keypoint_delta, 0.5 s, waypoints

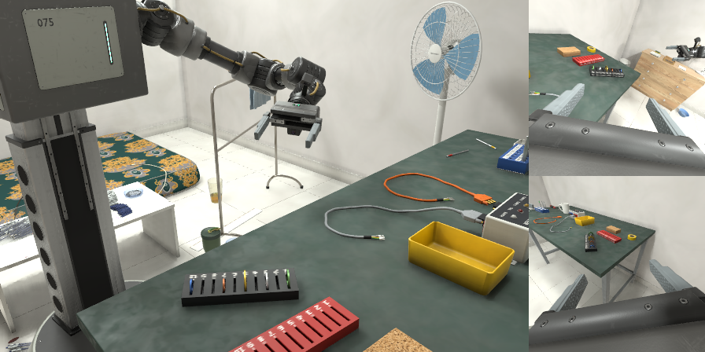R -487 294 531, 93 29 -21, -12 -30 -95, 110. L 34 300 926, -35 27 -90, -94 -7 34, 110. Camera 469, -1 39 92, 100 3 0

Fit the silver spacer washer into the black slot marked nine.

R500548500 L500549500
